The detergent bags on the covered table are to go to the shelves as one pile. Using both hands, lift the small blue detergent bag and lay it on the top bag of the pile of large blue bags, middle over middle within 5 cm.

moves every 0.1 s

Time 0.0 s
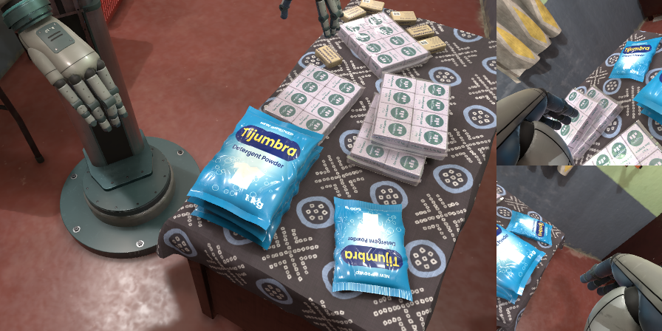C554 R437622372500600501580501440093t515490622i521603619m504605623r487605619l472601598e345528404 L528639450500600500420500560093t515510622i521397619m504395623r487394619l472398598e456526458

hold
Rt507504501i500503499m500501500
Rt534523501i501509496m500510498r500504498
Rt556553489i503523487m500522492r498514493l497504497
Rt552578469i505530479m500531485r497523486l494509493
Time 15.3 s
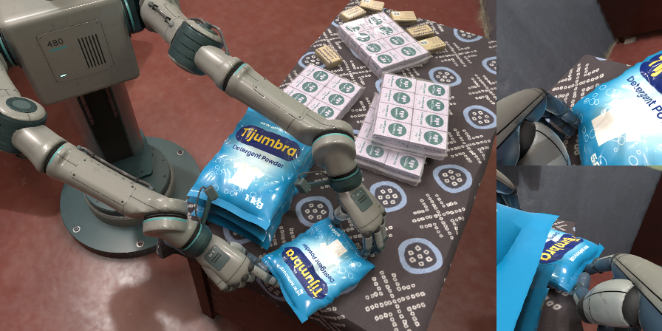C554 R500710341545587522563487423000t532578594i527609616m505529574r492526568l481529564e388653387 L550702353497600492432504573058t507488621i519415622m504417623r488418619l472418606e470640428

R507497506i504501499 L492500494497501503500t508488500m500504500r500505500l500504501
R506496505500499501500 L494498495493501508500t509495500i502509500l500504501
R505493505i505502499 L495494496490501512500t508500501i502508500r500504500l500504501
R504488506i505503499 L496488497488501513500t508501501m500501500r500504500l500503501
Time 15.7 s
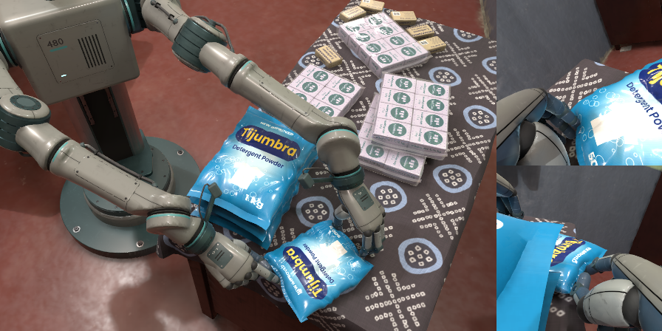C554 R502709342545587522562487423000t532578594i527608616m505529574r492526568l481529564e389652388 L549702352488598484432504573049t507482621i519417622m504421622r488423620l472422607e473639430

R504482505t502500501i506503498 L496482497488501513500t508501501l500503500e515490513
R504478505i506504498 L496477497488501512500m500502500r500503500
R503475505i506504498e497491499 L497474498490501510500l500502500
R502474505 L497473498493501507500t507500500
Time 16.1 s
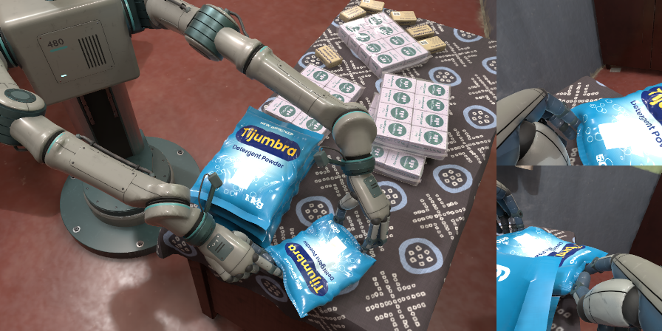C554 R502701342544587522562488423000t532579594i528609616m505529574r492526568l481529564e388648388 L549694352472591469432504573049t509484621i520417622m504422622r488427620l473425607e479636435

R502479504i506504498 L496478497496501505500r500501500
R503489505 L496488497t506501501
Rt501498502 Ll500501500
R503498504 Lt506501501
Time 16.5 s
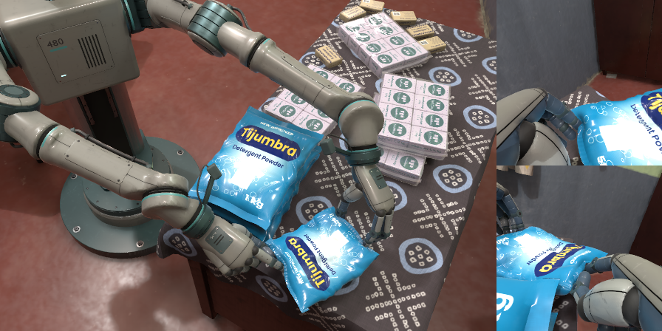C554 R502695342544587522562488423000t533579594i529610616m505529574r492526568l481529564e387646388 L549689352468589466432504573050t509485622i520418622m504423622r488428619l473426607e480635437

hold
Lr500501500
Ri506504497
Rt502498502
hold
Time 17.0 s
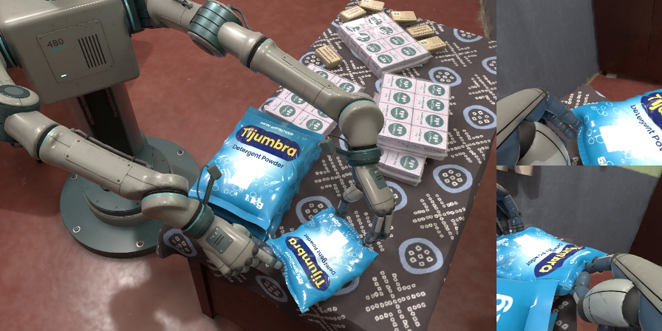C554 R502695342544587522562488423000t533579594i529609616m505529574r492526568l481529564e387646388 L549689352468589466432504573049t509485622i520419622m504423622r488429619l473427607e480635437

Rt501497503
hold
Ri505505498
Ri504505498
Ri504505497
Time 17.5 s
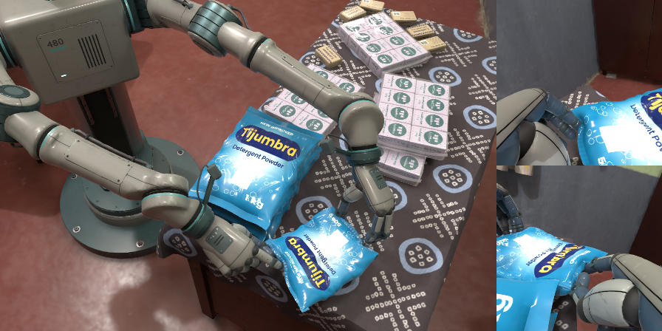C554 R502695342544587522562488423000t533578594i529609616m505529574r492526568l481529564e387646388 L549689352468589466432504573049t509485622i520419622m504423622r488429619l473427607e480635437

Ri504506497
hold
hold
Lm500501500
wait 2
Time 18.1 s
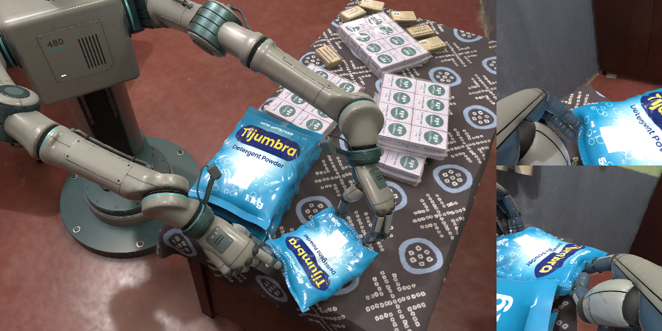C554 R502695342544587522562488423000t533578594i529610616m505529574r492526568l481529564e387646388 L549689352468589466432504573048t509484622i520419622m504423622r488429619l473427607e480635437

Li501506500l500501500e500496502
hold
R502497504i504505497 L496495498499500500500e501493504
R503491503 L495489497e498492502
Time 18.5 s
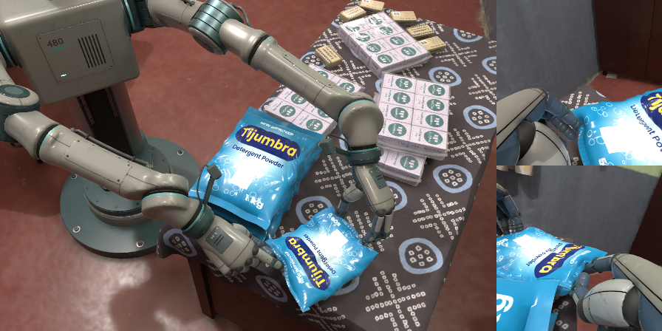C554 R502695342544587522562488423000t533578594i529610616m505529574r492526568l481529564e387645388 L549689352469589466432504573048t510484622i519420623m504424622r488429619l473428607e481633438

R503481501499497500500 L496480497500499500500
R503472500499495500500 L496471497500498500500
R503467501499495500500 L495465498499498501500
R502461503499495500500 L493459501499497501500
